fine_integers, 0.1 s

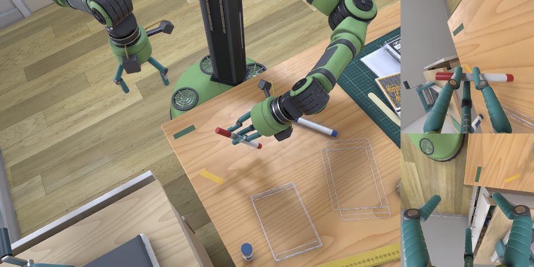R 477 68 974, 0 0 -100, 0 100 0, 102. L 490 303 843, 25 -67 -70, -70 37 -61, 24. Camera 873 503 1636, -39 -32 -87, -40 91 -16
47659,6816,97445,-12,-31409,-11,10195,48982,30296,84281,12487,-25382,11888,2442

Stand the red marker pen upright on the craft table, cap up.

47650,6813,97447,-11,-31409,1,10198,48129,33498,85481,11647,-24035,14778,2018
